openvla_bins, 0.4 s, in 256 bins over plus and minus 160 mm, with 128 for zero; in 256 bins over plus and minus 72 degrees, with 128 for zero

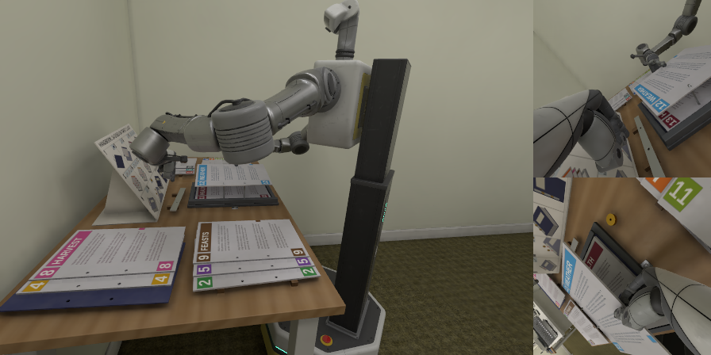R -136 -54 1186, 22 29 -93, -27 94 23, 0, tips 18 47 133, 23 63 135, 7 60 134, -11 46 60. L -330 4 917, -10 76 64, 11 65 -75, 0, tips 22 -47 87, 19 -51 134, 6 -47 80, -11 -43 72. Base. Camera 1180, 6 -95 -31

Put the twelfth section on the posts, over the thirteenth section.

126 145 134 142 133 119 0 127 128 128 128 128 128 128 128 128 128 128 128 128 128 128 128 128 128 0 128 128 128 128 128 128 128 128 128 128 128 128 128 128 128
